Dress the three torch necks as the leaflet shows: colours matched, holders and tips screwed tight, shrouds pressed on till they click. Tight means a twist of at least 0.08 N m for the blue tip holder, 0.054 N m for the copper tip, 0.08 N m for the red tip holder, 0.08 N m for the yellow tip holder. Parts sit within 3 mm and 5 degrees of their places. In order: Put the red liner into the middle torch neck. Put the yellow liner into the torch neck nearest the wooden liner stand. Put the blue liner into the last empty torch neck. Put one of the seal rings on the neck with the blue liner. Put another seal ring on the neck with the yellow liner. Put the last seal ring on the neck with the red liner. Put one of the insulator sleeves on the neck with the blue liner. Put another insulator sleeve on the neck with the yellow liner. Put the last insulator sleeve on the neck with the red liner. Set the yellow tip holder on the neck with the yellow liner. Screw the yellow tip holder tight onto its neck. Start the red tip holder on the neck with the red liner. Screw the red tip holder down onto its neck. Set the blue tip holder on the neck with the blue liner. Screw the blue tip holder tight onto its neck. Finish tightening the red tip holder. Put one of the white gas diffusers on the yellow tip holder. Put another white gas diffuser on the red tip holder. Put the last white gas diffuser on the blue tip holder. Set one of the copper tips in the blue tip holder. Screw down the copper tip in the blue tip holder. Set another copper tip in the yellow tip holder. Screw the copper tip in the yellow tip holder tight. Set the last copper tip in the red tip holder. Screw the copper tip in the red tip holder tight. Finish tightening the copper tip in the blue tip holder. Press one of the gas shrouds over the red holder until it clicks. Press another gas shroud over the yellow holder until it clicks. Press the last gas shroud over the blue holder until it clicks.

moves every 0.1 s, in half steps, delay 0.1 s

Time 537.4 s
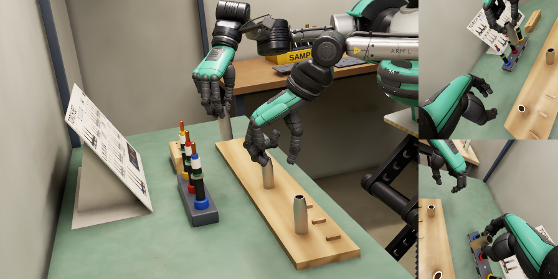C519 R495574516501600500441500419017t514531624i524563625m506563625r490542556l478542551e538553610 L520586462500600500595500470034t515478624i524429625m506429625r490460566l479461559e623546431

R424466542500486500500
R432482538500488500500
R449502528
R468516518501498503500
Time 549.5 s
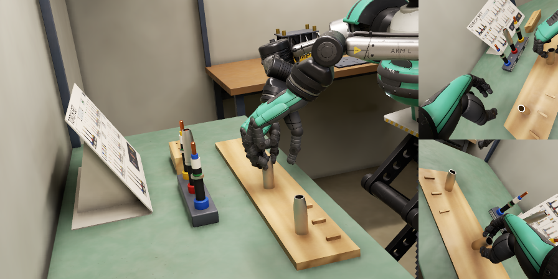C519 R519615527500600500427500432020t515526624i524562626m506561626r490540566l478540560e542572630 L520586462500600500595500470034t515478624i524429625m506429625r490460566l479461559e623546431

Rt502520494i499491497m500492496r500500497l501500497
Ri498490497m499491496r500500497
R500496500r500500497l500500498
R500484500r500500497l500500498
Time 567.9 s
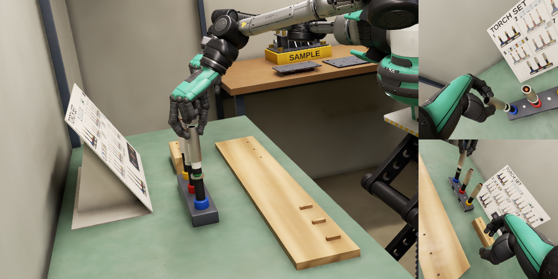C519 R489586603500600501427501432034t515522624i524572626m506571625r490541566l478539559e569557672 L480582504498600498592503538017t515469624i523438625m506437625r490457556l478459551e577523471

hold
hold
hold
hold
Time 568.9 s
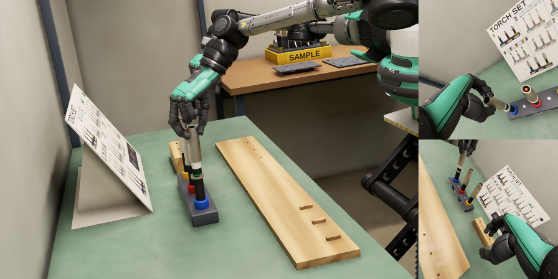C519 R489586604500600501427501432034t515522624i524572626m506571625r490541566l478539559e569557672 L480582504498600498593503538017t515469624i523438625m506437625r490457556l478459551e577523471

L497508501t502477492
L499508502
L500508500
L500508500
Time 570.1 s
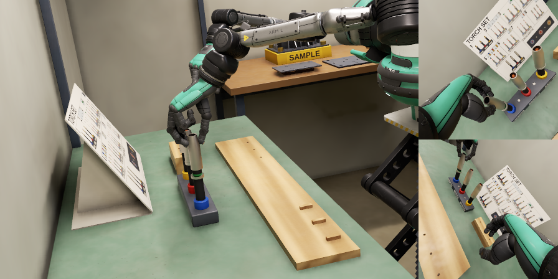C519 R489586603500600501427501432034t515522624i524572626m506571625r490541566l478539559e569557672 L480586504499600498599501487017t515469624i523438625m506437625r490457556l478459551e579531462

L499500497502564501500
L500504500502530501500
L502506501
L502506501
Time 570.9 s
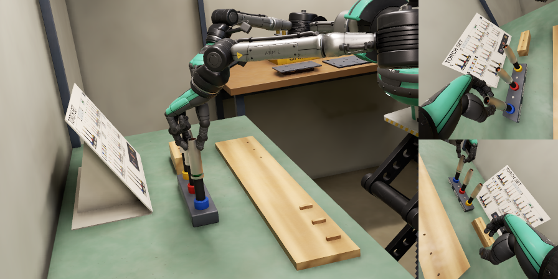C519 R489586604500600501427501432034t515522624i524572626m506571625r490541566l478539559e569557672 L479589504498600499584501446017t515469624i523438625m506437625r490457556l478459551e578540459

L502498501499418502500
L501500503499412502500e498438538
L499500502499412502500
L500500500498412499500
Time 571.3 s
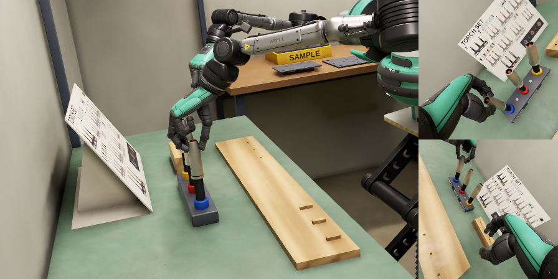C519 R489586603500600501427501432034t515522624i524572626m506571625r490541566l478539559e569557672 L479590504498600499600502494017t515469624i523438625m506437625r490457556l478459551e579530463

L500504500498436499500
L500508500498470499500
L500512500e496498511
L503518499
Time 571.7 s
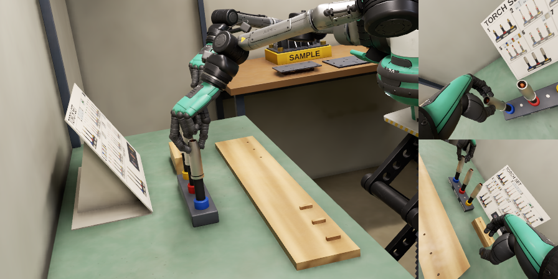C519 R489586604500600501427501432034t515522624i524572626m506571625r490541566l478539559e569558672 L479590504499600498593502538017t514469624i523438625m506437625r490457556l478459551e575526471

L502522501
L500526500
L498500499500500500500
L500498500501500498500
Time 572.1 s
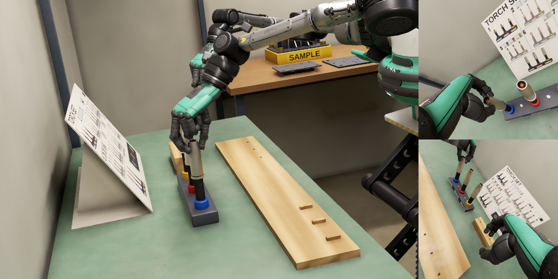C519 R490586604500600501427500432034t515522624i524572626m506571625r490541566l478539559e569557672 L479590504498600498592503538017t514469624i523438625m506437625r490457556l478459551e575525472

hold
hold
L500502500
hold
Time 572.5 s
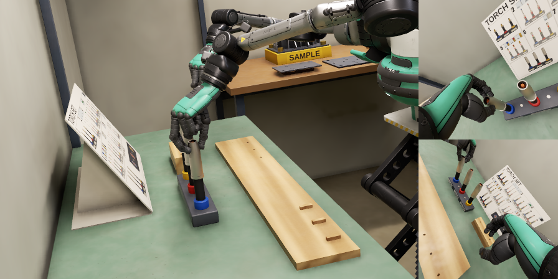C519 R489586603500600501427501432034t515522624i524572626m506571625r490541566l478539559e569557672 L479590504498600498592502538017t514469624i523438625m506437625r490457556l478459551e575525472

L500500500
L502498501
L502494501
hold
hold
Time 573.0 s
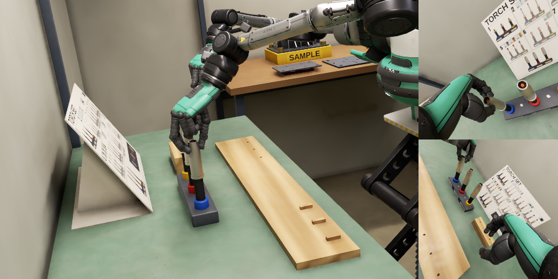C519 R489586604500600501427501432034t515522624i524572626m506571625r490541566l478539559e569557672 L479590504499600498592502538017t514469624i523438625m506437625r490457556l478459551e575525472

L502494501
hold
Lt502482494i499509497m500509496
L500496500t501494499i500503499m500503499
Lt500501500i500499500m500499500
L502498501498500499500t500501500m500498500
Lt500501500i499498500m500498500
Lt500502500i500498500m500498500
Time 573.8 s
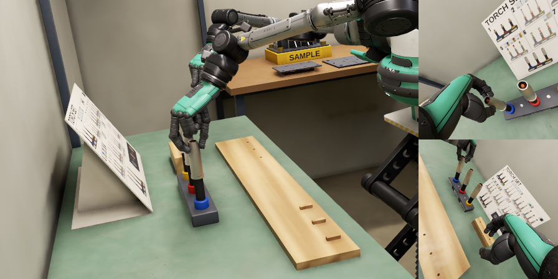C519 R489586604500600501427501432034t515522624i524572626m506571625r490541566l478539559e569557672 L479590504499600498593502538021t514471624i524437626m506435625r490457556l478459551e575525472

Lt500505500i500494500m500495500r500501501l500501501
Lt500506500i500492500m500494500r500500503
Lt501505500i500494500r500502506l500501504
Li500498500r500501503
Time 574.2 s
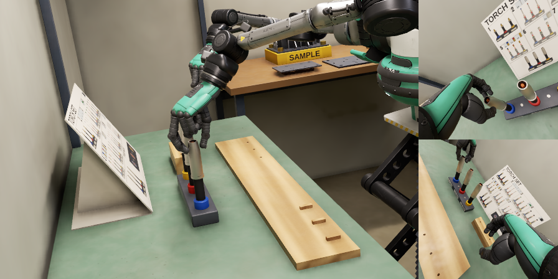C519 R489586604500600501427501432034t515522624i524572626m506571625r490541566l478539559e569557672 L479590504499600497592502538030t514475624i523431626m506431625r490458557l478459551e575525472

L500496500r500503504l501501506
L500482500r500502504
L503464499l501501504
L513444494l500500502
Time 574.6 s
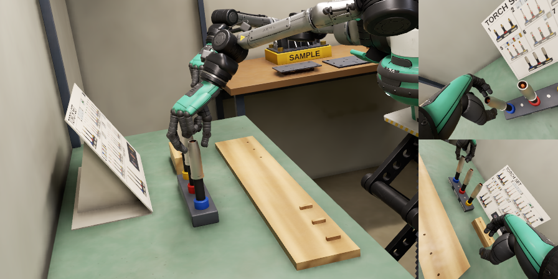C519 R489586604500600501427501432034t515522624i524572626m506571625r490541566l478539559e569557672 L479588504499600497593502538035t515478624i523429626m506428625r490460563l479461557e575525472

L530432488r500499501e530466482
L559442475r500499501e552460460
L584462463e570466439
L598482456e578480429
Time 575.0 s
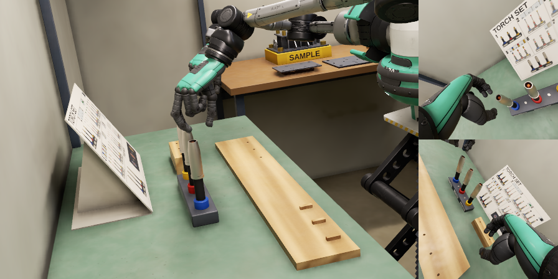C519 R489586604500600501427500432034t515522624i524572626m506571625r490541566l478539559e569557672 L486576502499600497593502538035t515478624i523429626m506428625r490460565l478461559e582519467

L595490457501500498500e576490435
L574496468
L550498480
L524500492
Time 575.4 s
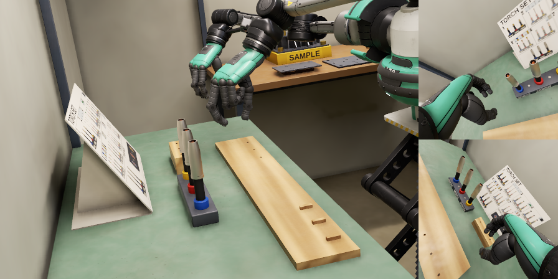C519 R489586603500600501427501432034t515522624i524572626m506571625r490541566l478539559e569557672 L504573493498600498593503538035t515478624i523429626m506428625r490460566l478461559e597516454

hold
hold
hold
hold
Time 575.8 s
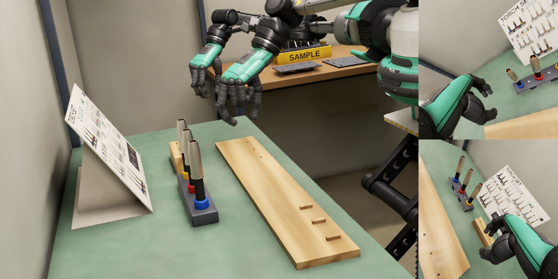C519 R489586604500600501427501432034t515522624i524572626m506571625r490541566l478539559e569557672 L507574493499600498593502538035t515478624i523429626m506428625r490460566l478461559e599516452

hold
hold
hold
hold
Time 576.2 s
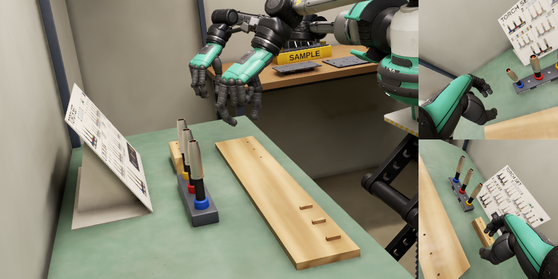C519 R489586604500600501427501432034t515522624i524572626m506571625r490541566l478539559e569557672 L507574492499600498593502538035t515478624i523429626m506428625r490460566l478461559e599516452

hold
hold
hold
hold
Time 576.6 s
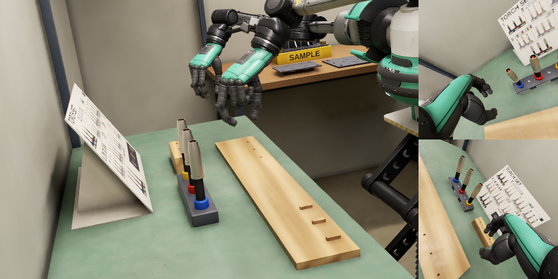C519 R489586604500600501427501432034t515522624i524572626m506571625r490541566l478539559e569557672 L507574492499600498593502538035t515478624i523429626m506428625r490460566l478461559e599516452

done
